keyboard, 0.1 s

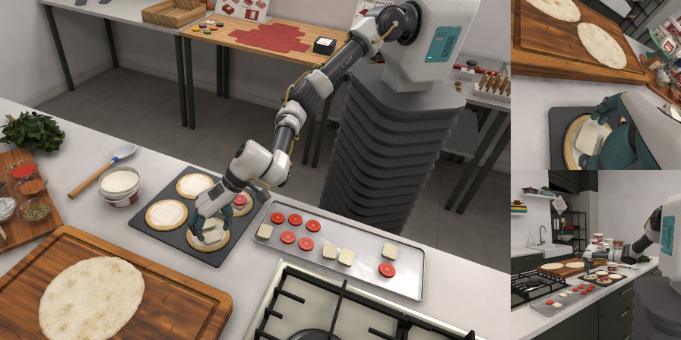R -65 708 596, -1 100 0, -90 -1 -44, 53, tips 15 13 125, 24 81 126, 6 81 125, -10 41 62, -22 40 56. Base. Camera 758, 4 64 77, 100 -6 0

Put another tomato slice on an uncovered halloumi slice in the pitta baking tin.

> d17 r4 q1
